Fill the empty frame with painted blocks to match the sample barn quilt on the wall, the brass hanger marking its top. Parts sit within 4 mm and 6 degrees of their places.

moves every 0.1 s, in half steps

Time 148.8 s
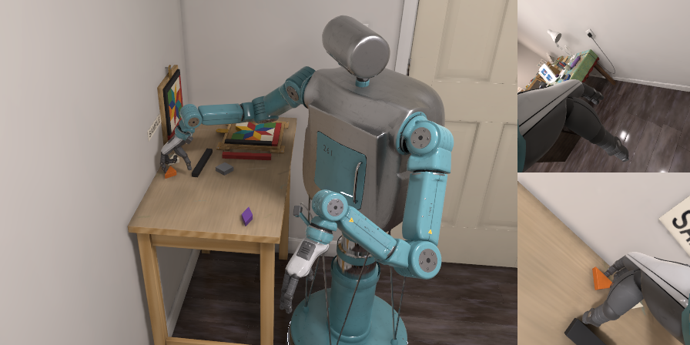C533 R422764667519598497403519513055t515499624i515594625m506544574e505716691 L521734476500600500557500582096t515512623i521394624m504394625e595727495

hold
R502500498
hold
R500500500
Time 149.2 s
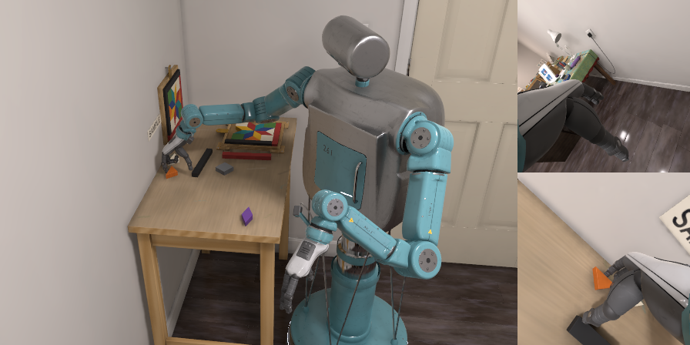C533 R423764667519598497403520513055t515499624i515594625m506544574e506716691 L521734476500600500557500582096t515512623i521394624m504394625e595727495

hold
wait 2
R498488500
R496476500
R496472500501500506500
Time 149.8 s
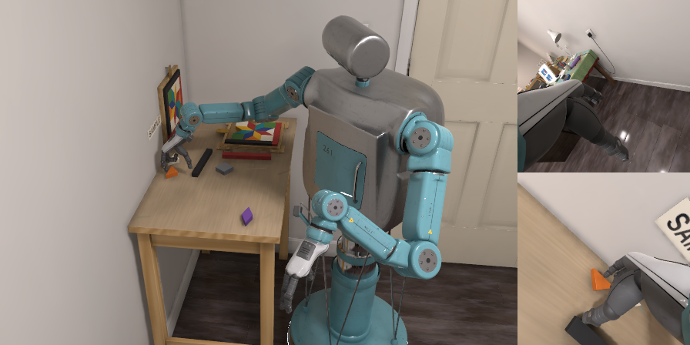C533 R423761667519598497403519513055t515499624i515594625m506544574e505715692 L521734476500600500557500582096t515512623i521394624m504394625e595727495

R500474500503502510500t500504500i500497500
R500474502503502512500t500507497i500491493
R498478502503502512500t500511490i500487486
R492498501503502512500t500513483i501488483
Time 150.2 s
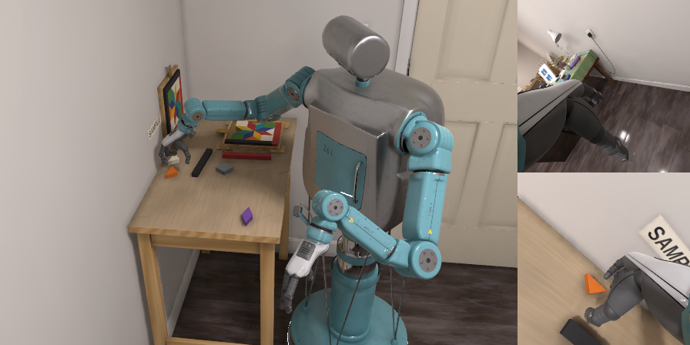C533 R422756667510599498402511515041t515507621i515584619m506544574e508715693 L521734476500600500557500582096t515512623i521394624m504394625e595727495

R488520501503504512500i501492489
R486528502501504512500t500504492i501497495
R488526503501504512500t500503497i500498499
R492526501t500503499i500498499
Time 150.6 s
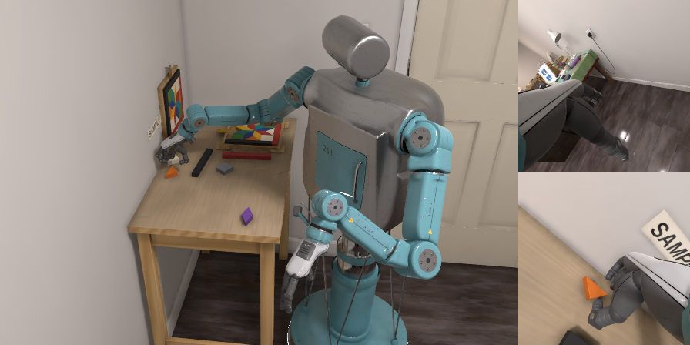C533 R419761668502600499402502518029t516516607i516576607m506544574e510719691 L521734476500600500557500582096t515512623i521394624m504394625e595727495

R496524500t500502499i500499500
R498514500
hold
hold
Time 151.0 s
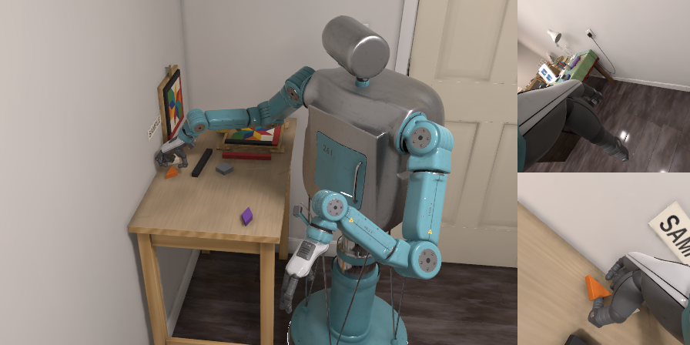C533 R418764668501600499402501518026t516518606i516575607m506544574e510720690 L521734476500600500557500582096t515512623i521394624m504394625e595727495

R500510500502500502500
R500520498t500502500i500499500e502502500
R498520498i500498500
R498516502t500501500
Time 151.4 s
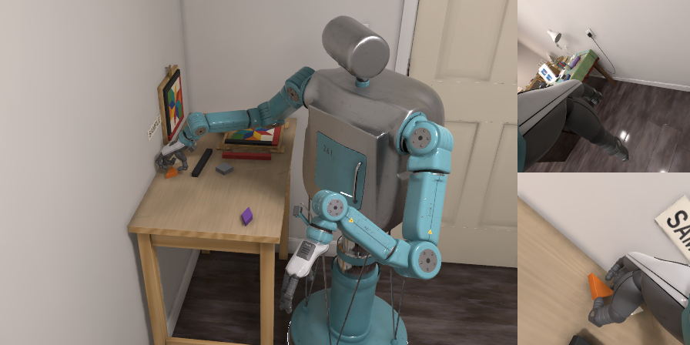C533 R418767668500600500402500518025t516520606i516574607m506544574e511720690 L521734476500600500557500582096t515512623i521394624m504394625e595727495

R500512500t501506500i501493500
R500506500t502510500i501490500
R500502500t500502499i500498499m500500499
Rt500497500i500499500m500499500
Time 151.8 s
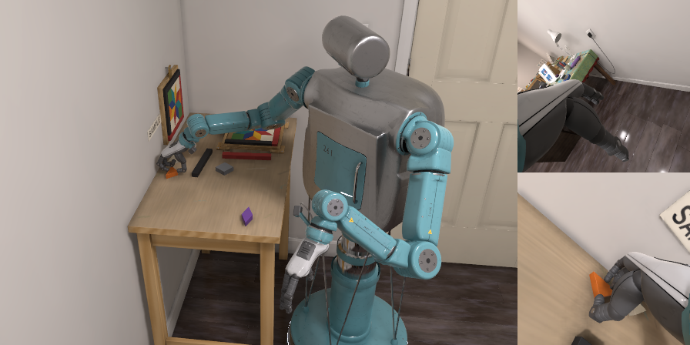C533 R418769668500600500402500518018t517524607i517569608m506544574e511721689 L521734476500600500557500582096t515512623i521394624m504394625e595727495

Rt500501499i501495498m500500499
Rt501505498i502491497m500500497
Rt501509497i502490496m500500497
Rm500500497
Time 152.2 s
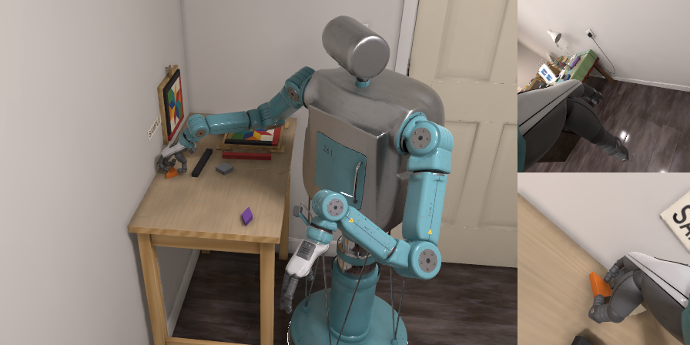C533 R418769668500600500402500518018t517523607i518568607m506544571e511721689 L521734476500600500557500582096t515512623i521394624m504394625e595727495

R500490500t500510497i501488496m500500497
R502478502m500500497
R507462509500504500500m500500497
R518454520498510500500
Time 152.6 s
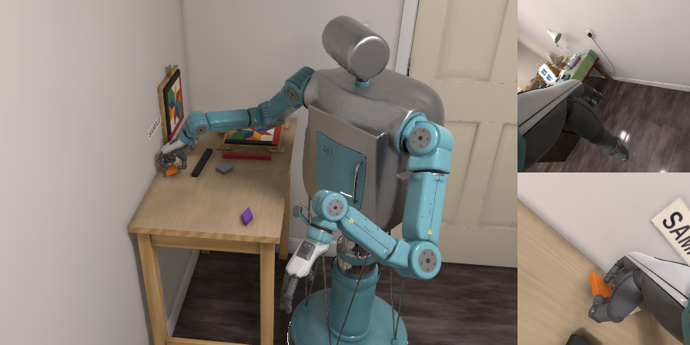C533 R419764669500600500402500519018t517523607i517568608m506544568e511720691 L521734476500600500557500582096t515512623i521394624m504394625e595727495

R533456540498518500500m500500497
R549466560498528500500
R567480580498538502500m500500497
R581492596498546502500
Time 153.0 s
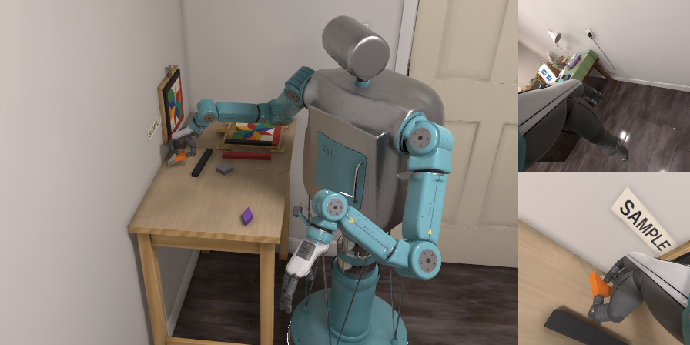C533 R429757681499600498407499538018t517523608i517567608m506544565e522720694 L521734476500600500557500582096t515512623i521394624m504394625e595727495

R588498605498548500500
R588500605500548498500m500501499e578504501
R586502605500550498500e571502498
R586502605500550500500e565502494
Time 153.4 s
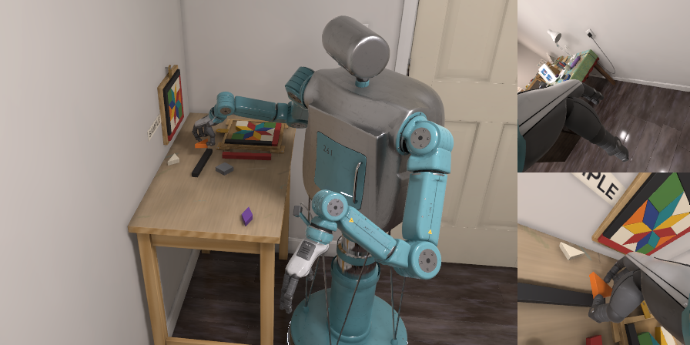C533 R448756703498600498427500568018t517523608i517567608m506544563e539722694 L521734476500600500557500582096t515512623i521394624m504394625e595727495

R588502605500548500500
R588500605502548498500
R588500605502550498500
R586502605500550498500
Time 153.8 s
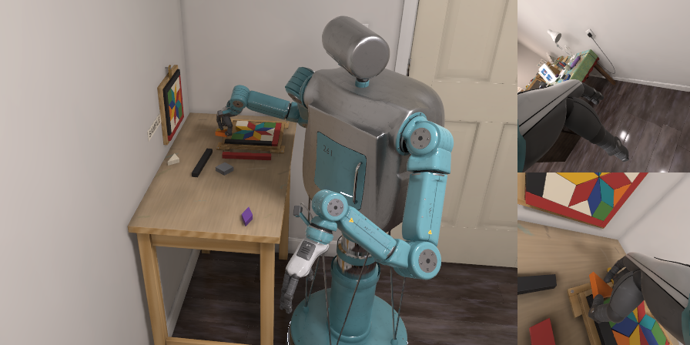C533 R467756726497600499456500590018t517523608i517567608m506545563e550722691 L521734476500600500557500582096t515512623i521394624m504394625e595727495

R586504605500548498500e526492499
R586506603502548498500e522488503
R584506603502548500500e514490504
R581510596502546500500e503492506
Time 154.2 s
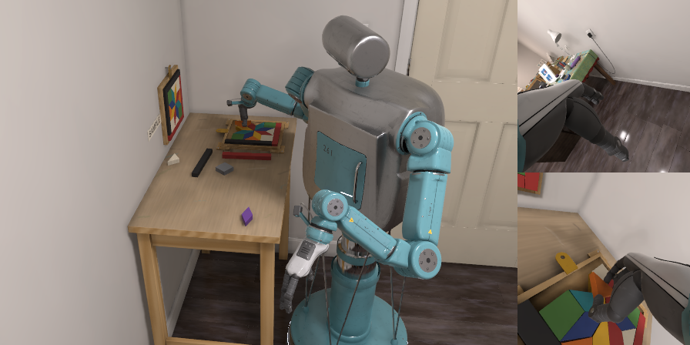C533 R485757748497600499491500600018t517523608i517567608m506545563e554720692 L521734476500600500557500582096t515512623i521394624m504394625e595727495

R565512578500536498500
R546512556500526498500
R526510533502516500500
R514508518502508500500t498510496
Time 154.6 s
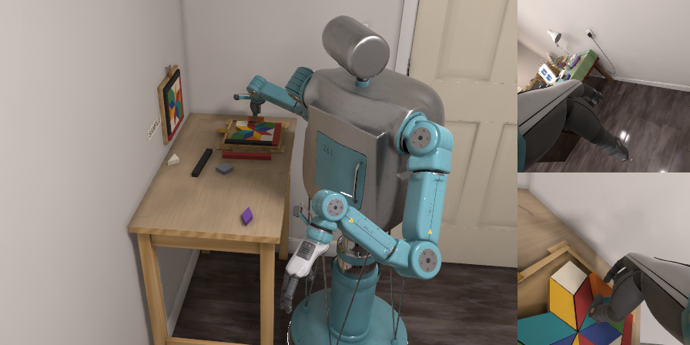C533 R496760761497600500512501599018t517523608i517567608m506545563e554719693 L521734476500600500557500582096t515512623i521394624m504394625e595727495

R505506507
hold
R500500500
hold
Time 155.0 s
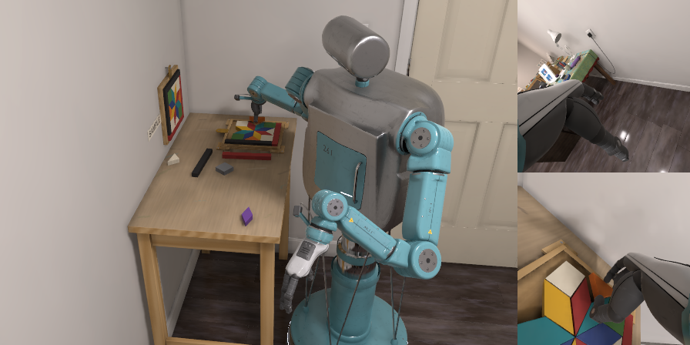C533 R497760762497600500513500599018t516523608i517568608m506545563e553719693 L521734476500600500557500582096t515512623i521394624m504394625e595727495

hold
hold
R498504502500502498500
R496508502500504498500
R496512502
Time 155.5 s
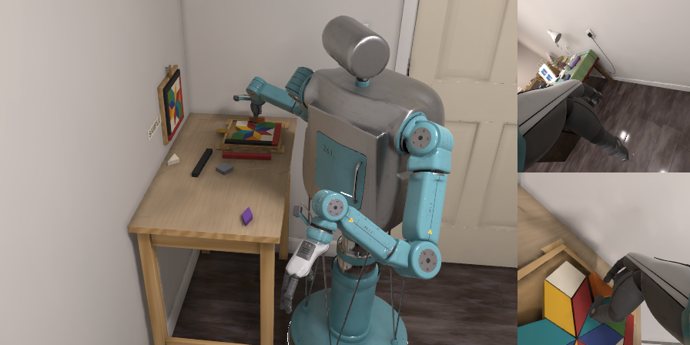C533 R496761763498600500515500599018t516523608i517568608m506545563e552720693 L521734476500600500557500582096t515512623i521394624m504394625e595727495

R498516500
R498516498
R500512498
R500508496
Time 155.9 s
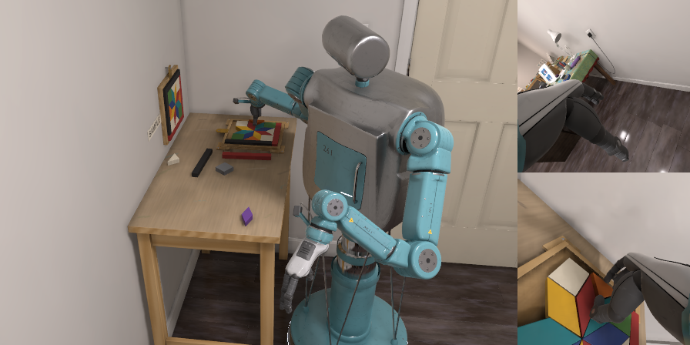C533 R496764762498600500515500599018t516523608i517568608m506545563e552721693 L521734476500600500557500582096t515512623i521394624m504394625e595727495

R500506496t501507497i502491496
R498504498t500503499i500497499
R498504500t500499500i500501500
R500502500t499498500
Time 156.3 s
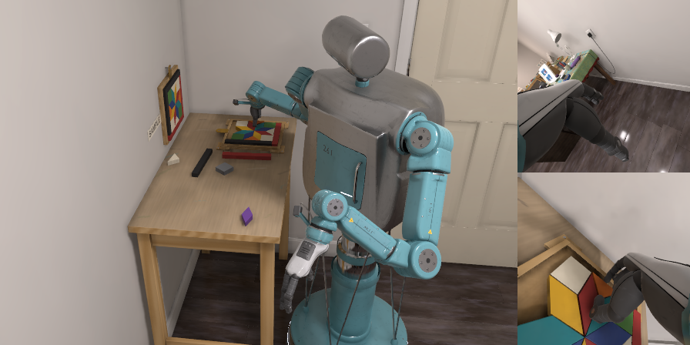C533 R496765762498600500515500599019t516523608i517568608m506545563e552721692 L521734476500600500557500582096t515512623i521394624m504394625e595727495

Rt499497500i499502500
Rt499497500i499503500
Ri500504500m500500501
R500498500t501501499m500499505
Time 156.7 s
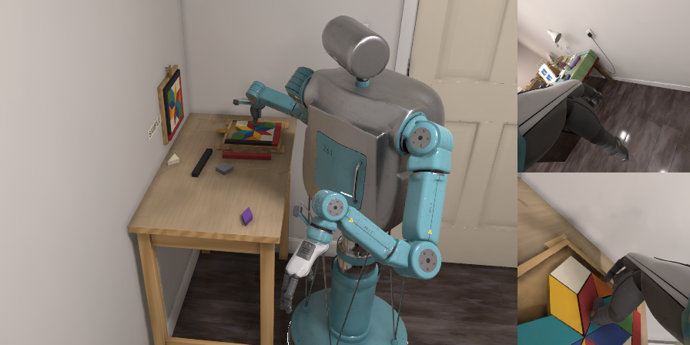C533 R496765762498600500515500599024t515520608i517572609m506545563e552721692 L521734476500600500557500582096t515512623i521394624m504394625e595727495

R500492500i500501499m500500506
R498482498t502504499i500498499m500499510
R497472488t501502499i500497499m500500507
R497466473500500498500t501505498i501494498m500500502
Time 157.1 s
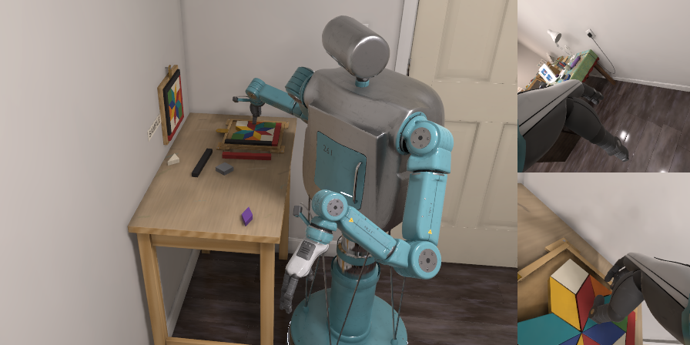C533 R496761760498600501515500599019t517523606i517570607m506543573e552721692 L521734476500600500557500582096t515512623i521394624m504394625e595727495

R494470449t500500499i500499500m500500501
R487476424500498498500t500503499i500497499m500500499
R482486395498498498500t500499501i500502501m500500502e517520474
R481496375498496498500m500500501e516524468
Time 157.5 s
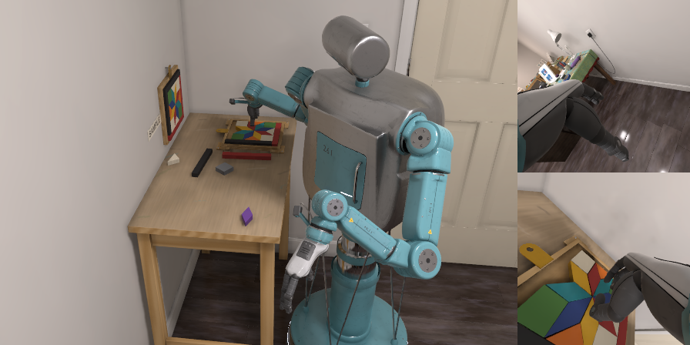C533 R493756742500600501513499599016t517525606i517568607m506543574e556723689 L521734476500600500557500582096t515512623i521394624m504394625e595727495

R480504365e510530463
R480508363498498500500e501532460
R480516365498498500500e495532459
R481524373498496500500
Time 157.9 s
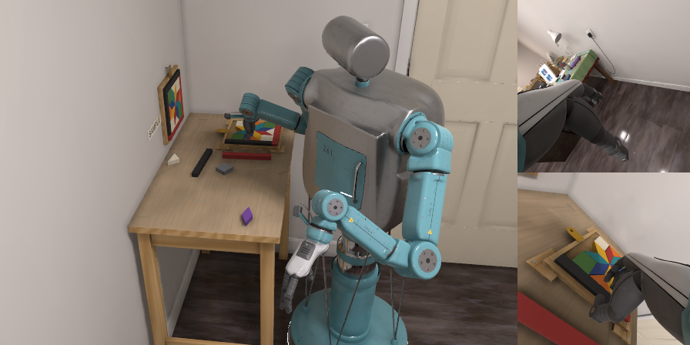C533 R489758713500600501511499599018t517524606i517570608m506543574e557730680 L521734476500600500557500582096t515512623i521394624m504394625e595727495

R484526397
R487522424
R492520453
R497520475498498500500
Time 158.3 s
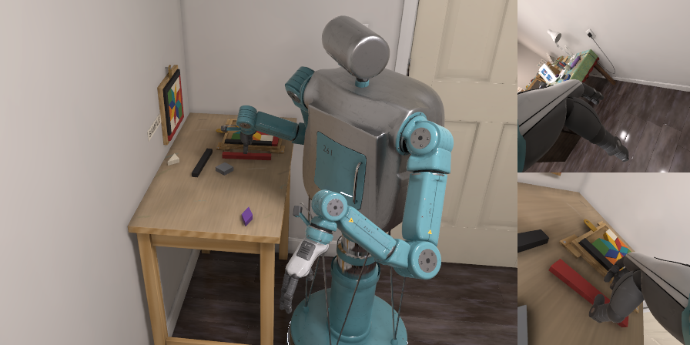C533 R487763699500600501510499599018t517524606i517570608m506543574e555734673 L521734476500600500557500582096t515512623i521394624m504394625e595727495

R499514490
hold
hold
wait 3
R500498502
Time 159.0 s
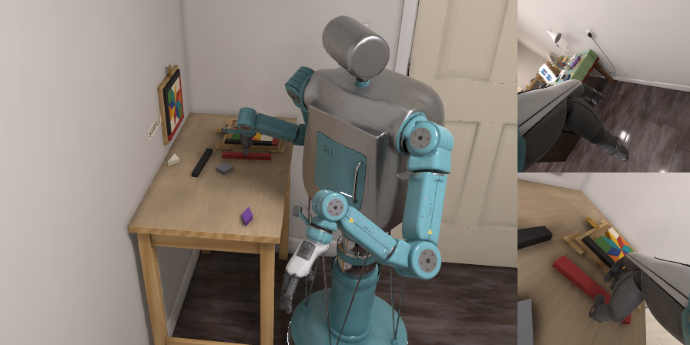C533 R487764698500600500509500600018t517524606i517570608m506543574e556735672 L521734476500600500557500582096t515512623i521394624m504394625e595727495

hold
hold
hold
R500510500
R500518500t500502500i500499500
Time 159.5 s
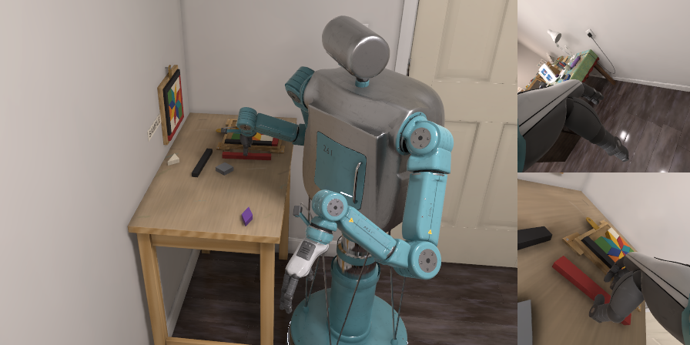C533 R487765698500600500509500600018t517524606i517570608m506543574e556735672 L521734476500600500557500582096t515512623i521394624m504394625e595727495

R500520500498500500500t500503499i500497499
R502518500t500502500i500498500
R500512500t501506500i501493500
R500508500t501509501i501493501
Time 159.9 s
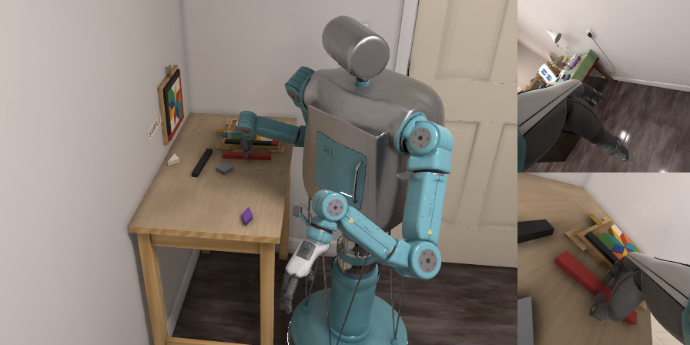C533 R487768698500600499509501600013t517527606i517566607m506543574e557735671 L521734476500600500557500582096t515512623i521394624m504394625e595727495

Rt500502499i500497499m500500499
Rt500497500i500499500m500500501
Rt500502497i501495497m500500499
Rt500506497i501492496m500500497
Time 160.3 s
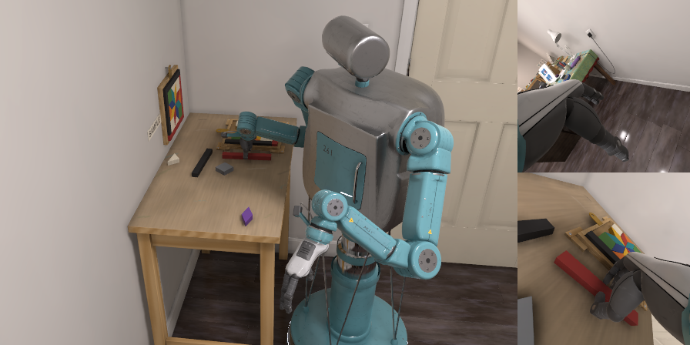C533 R487769698500600499509501600010t517528606i518563607m506543574e557735671 L521734476500600500557500582096t515512623i521394624m504394625e595727495

Ri501492497
R500496500t501507497i502491496m500500497
R500488500t501508497i502490496m500500497
R500476500m500500497e494496513
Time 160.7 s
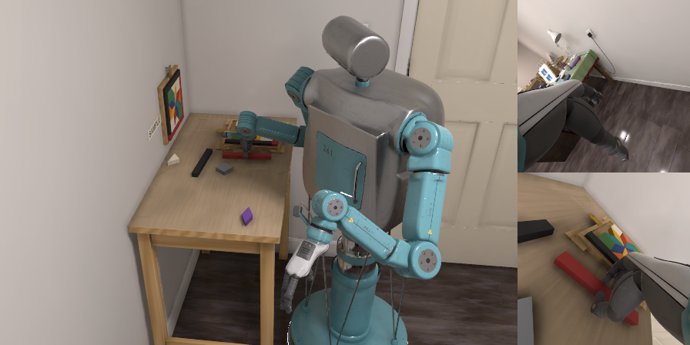C533 R487768698500600499509501600009t518529607i518563608m506544570e556735671 L521734476500600500557500582096t515512623i521394624m504394625e595727495

R500468500t500509495i501489495m500500497e492494515
R502464504e492494515
R502464514t501511494i502488494m500500497
R508468533502502502500
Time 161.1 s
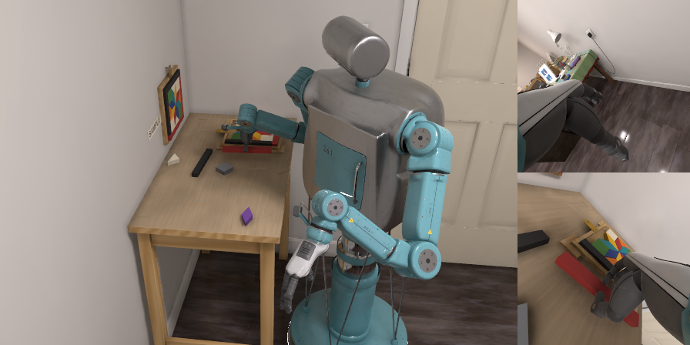C533 R487761699500600499509501600009t518529607i518563608m506544566e555734675 L521734476500600500557500582096t515512623i521394624m504394625e595727495

R511474558
R517482581t500511494m500501498
R520490603500502502500
R522496619e518470532
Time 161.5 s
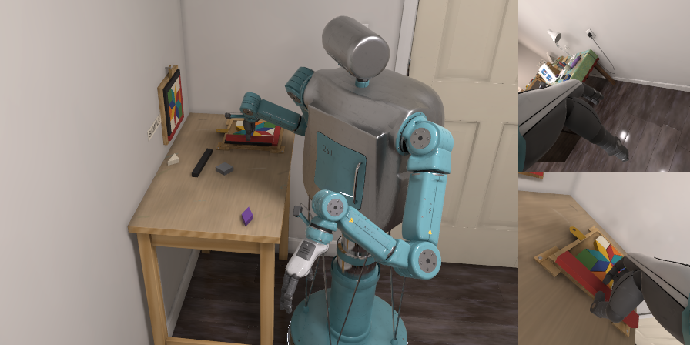C533 R490756716498600500511501599010t518529607i518563608m506544564e558730679 L521734476500600500557500582096t515512623i521394624m504394625e595727495

R526500624e514468536
R526500624e506470535
R524502624502502500500e498470534
R524504624e492470535
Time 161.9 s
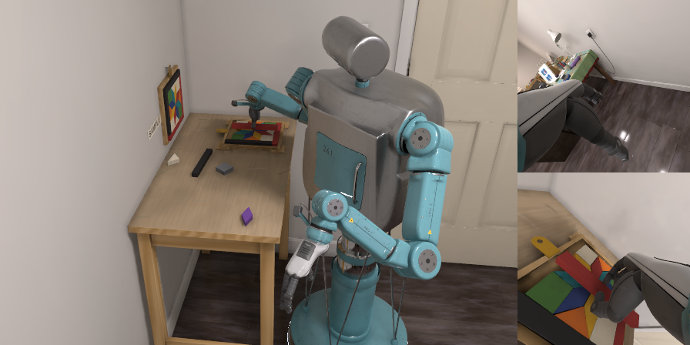C533 R495757742498600499512501599010t518529607i518563608m506545563e559723687 L521734476500600500557500582096t515512623i521394624m504394625e595727495

R524508622502502500500e486470537
R521510607
R516510583502502500500
R511510556
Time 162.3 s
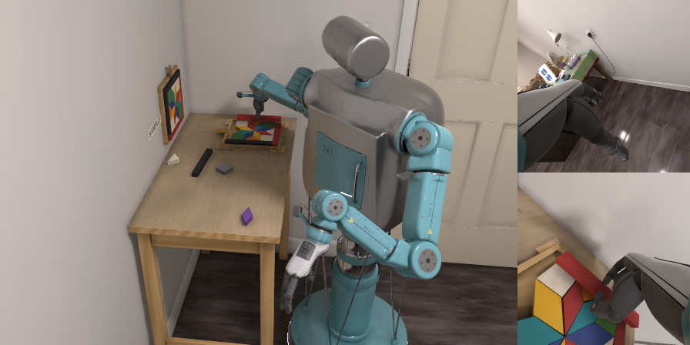C533 R500758765498600499513501599010t518529607i518563608m506545563e554717694 L521734476500600500557500582096t515512623i521394624m504394625e595727495

R506510533
R504506517
hold
R502502500502500500500
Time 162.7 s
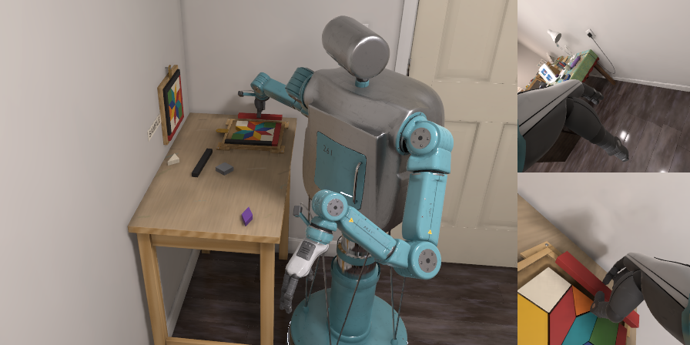C533 R501760770498600500513501599010t518529607i518563608m506545563e553716696 L521734476500600500557500582096t515512623i521394624m504394625e595727495

R500502498
hold
R498500500500498502500
R498504502498494504500
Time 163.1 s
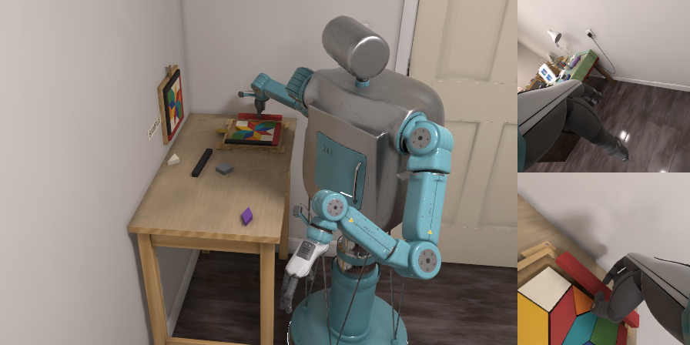C533 R501760770497600500513500599010t518529607i518563608m506545563e553717695 L521734476500600500557500582096t515512623i521394624m504394625e595727495

R498504502495492505500
R500504502
R500508500
R498512498
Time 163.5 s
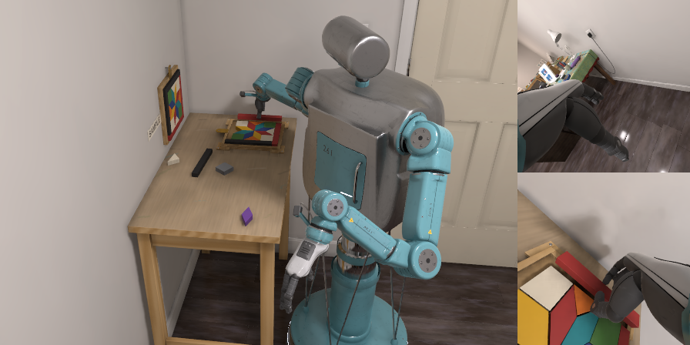C533 R500761770495600498509503600010t518529607i518563608m506545563e554717695 L521734476500600500557500582096t515512623i521394624m504394625e595727495

R498510496
R499506494
R499504492
R501504494
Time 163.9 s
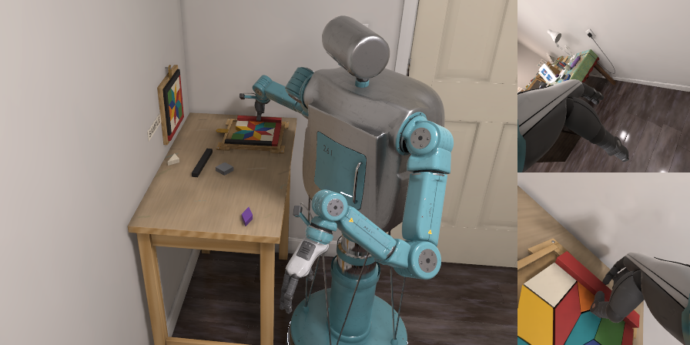C533 R500763769495600498509503600010t518529607i518563608m506545563e554718694 L521734476500600500557500582096t515512623i521394624m504394625e595727495

R500506496
R500510498
R500510500t499506497i501493497
R500508500t500501500i500499500
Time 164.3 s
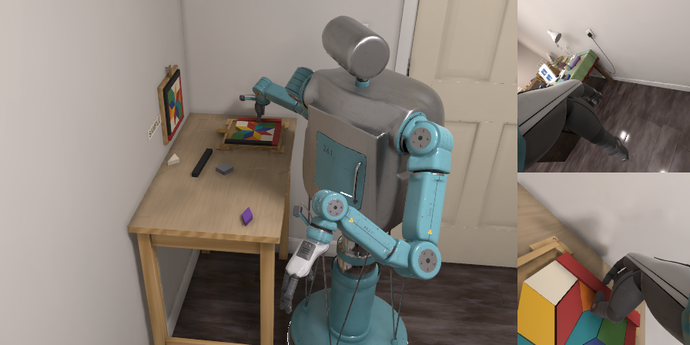C533 R500765768495600498509503600010t518529607i518563608m506545563e554719694 L521734476500600500557500582096t515512623i521394624m504394625e595727495

Rt500499500i500501500
Rt500498500i500502500
Rt500497501i500503500
Rt500498500i500503500m500499504
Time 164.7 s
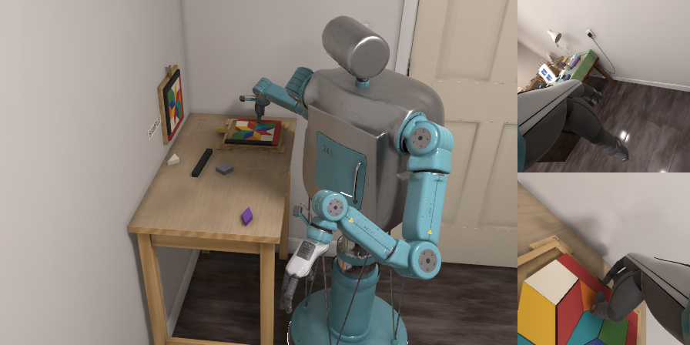C533 R500765768495600498509503600013t518527607i518565608m506545563e554719694 L521734476500600500557500582096t515512623i521394624m504394625e595727495

Rt500500499m500500506
R500496500m500500506
R500488500m500500506
R496478498498498500500t499496500i499505500m500499505
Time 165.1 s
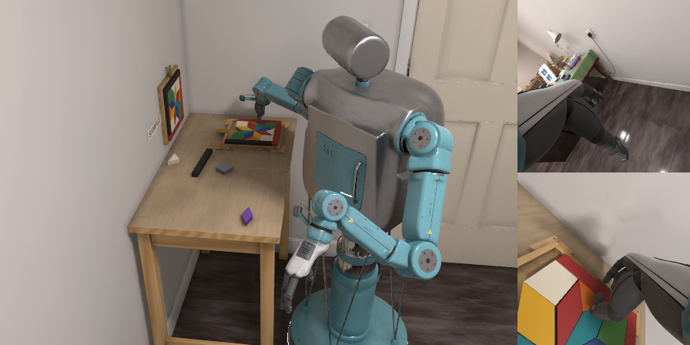C533 R500764768495600498509503600013t518527607i518567608m506544570e554718694 L521734476500600500557500582096t515512623i521394624m504394625e595727495

R487468488490492499500t498490501i498510499
R473464477486486496500t498487505i498515505m500500502
R455466458484478496500t497485512i498516514
R435476438485468494500t499485515i499516516
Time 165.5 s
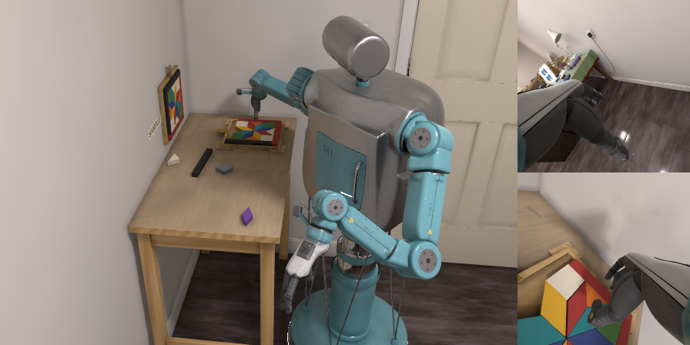C533 R494757763497599489499511599034t516514612i515582615m506543574e552715697 L521734476500600500557500582096t515512623i521394624m504394625e595727495

R413488419485456494500t500486512i500509510
R402496408489452495500t503491506i501505504e469496510
R399498403494450497500t502496502i501502501
R399498401498450500500i500502500
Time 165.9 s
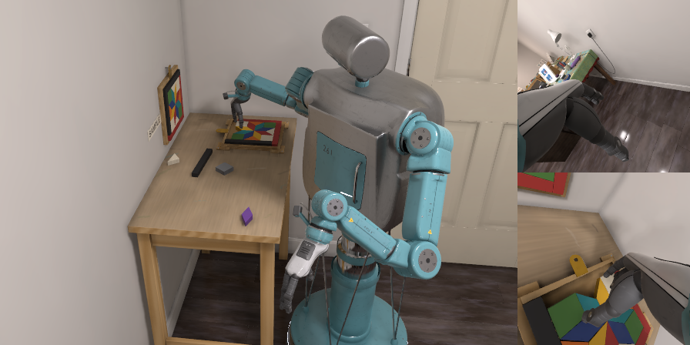C533 R475755743507598483466519592054t517500624i515593625m506544574e546715699 L521734476500600500557500582096t515512623i521394624m504394625e595727495

R399500401498450500500t499499500
R399500401498450500500t498499500
R399500401498450502500
R401498402498450502500e437492505
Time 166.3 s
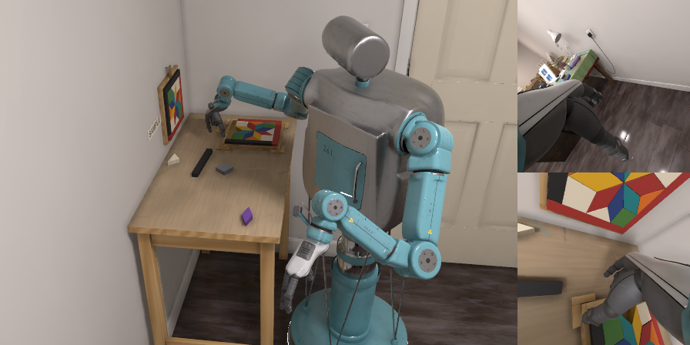C533 R453755722513598486435519573055t515499625i515594625m506544574e534715699 L521734476500600500557500582096t515512623i521394624m504394625e595727495

R401500402500450502500e429488504
R401502402500452502500e424486499
R403504404498452502500
R413504415498456500500
